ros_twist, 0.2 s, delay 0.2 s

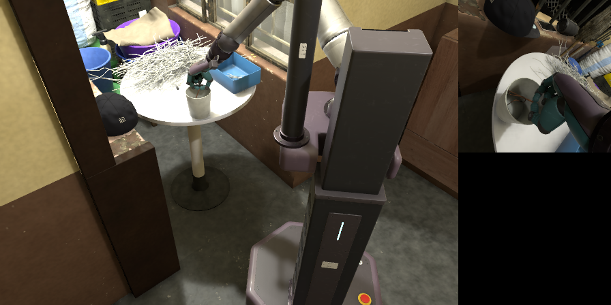R 394 492 818, 0 0 -100, 9 100 0, 0, tips 17 38 106, 19 53 107, 7 43 68, -10 42 59, -21 40 53. Camera -778 197 1629, 72 12 -69, 14 -99 -2

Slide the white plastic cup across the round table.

twist: {linear: {x: 0.001, y: 0.000, z: 0.003}, angular: {x: 0.00, y: 0.00, z: 0.00}}
gripper: {position: 0.005}
thumb: {thumb_x: 0.000, thumb_y: 0.000, thumb_z: 0.000}
index: {index_x: 0.000, index_y: 0.000, index_z: 0.000}
middle: {middle_x: 0.001, middle_y: -0.001, middle_z: 0.005}
ring: {ring_x: 0.000, ring_y: 0.000, ring_z: 0.006}
little: {little_x: 0.000, little_y: 0.000, little_z: 0.000}
